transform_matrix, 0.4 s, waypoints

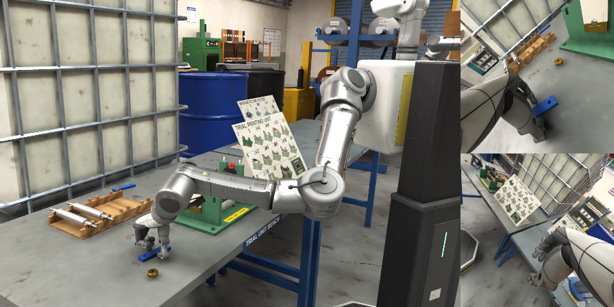R 406 -448 351, 0 0 -100, 57 82 0, 34, tips 14 26 134, 25 76 136, 7 76 136, -11 76 131. L 80 809 3, 0 0 -100, -92 -40 0, 19, tips 16 -26 122, 17 -76 123, 6 -47 80, -11 -43 71. Base. Camera -851 1033 539, 87 -41 -26, -42 -91 2
right matrix: -0.820 0.572 0.003 0.406 0.572 0.820 -0.001 -0.448 -0.003 0.001 -1.000 0.351; gripper: 0.034; thumb: 0.014 0.026 0.134; index: 0.025 0.076 0.136; middle: 0.007 0.076 0.136; ring: -0.011 0.076 0.131
left matrix: 0.397 -0.918 0.004 0.080 -0.918 -0.397 -0.003 0.809 0.004 -0.002 -1.000 0.003; gripper: 0.019; thumb: 0.016 -0.026 0.122; index: 0.017 -0.076 0.123; middle: 0.006 -0.047 0.080; ring: -0.011 -0.043 0.071
base: 0.000 0.000 0.000

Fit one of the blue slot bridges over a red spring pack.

right matrix: -0.820 0.572 0.002 0.406 0.572 0.820 -0.002 -0.448 -0.003 0.000 -1.000 0.351; thumb: 0.015 0.026 0.134
left matrix: 0.398 -0.918 0.001 0.080 -0.918 -0.398 -0.004 0.809 0.004 0.001 -1.000 0.002; gripper: 0.000; thumb: 0.018 -0.046 0.118; index: 0.020 -0.057 0.118; middle: 0.007 -0.047 0.074; ring: -0.011 -0.043 0.066
